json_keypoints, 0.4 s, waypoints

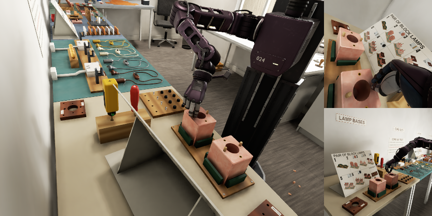R 514 -64 127, 0 0 -100, 94 35 0, 0, tips 13 32 104, 20 42 105, 5 45 105, -9 34 52, -18 33 47. Base. Camera 1009 210 519, -62 -54 -57, -70 70 10
{"arm": {"points": [514.2, -63.7, 246.9, 504.6, -67.3, 126.9, 523.4, -60.3, 126.8], "thumb": [12.8, 31.8, 103.9], "index": [19.9, 42.1, 105.4], "middle": [4.7, 45.3, 105.0], "ring": [-8.6, 33.9, 52.1], "little": [-18.0, 33.2, 46.9]}, "base": [0.0, 0.0, 0.000]}

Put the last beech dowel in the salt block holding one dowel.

{"arm": {"points": [514.3, -63.3, 246.9, 502.4, -67.9, 127.0, 525.5, -59.4, 126.9], "thumb": [12.8, 28.3, 103.9], "index": [20.4, 48.1, 105.9], "middle": [5.7, 49.8, 105.0], "ring": [-8.6, 33.9, 53.0], "little": [-17.7, 32.7, 47.5]}}
